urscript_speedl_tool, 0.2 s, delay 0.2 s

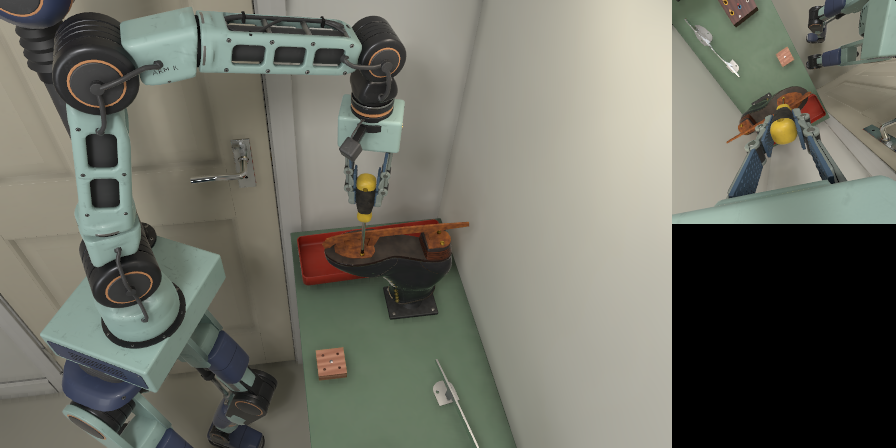R 52 698 666, -1 100 0, -99 -1 15, 32. Base. Camera 1891, 0 76 65, 100 0 0

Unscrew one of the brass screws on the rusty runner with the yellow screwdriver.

speedl(in_tool([0.000, -0.001, 0.016, 0.00, 0.00, -0.31]), a=5)
rq_move(255)
set_base([0.000, 0.000, 0.00])
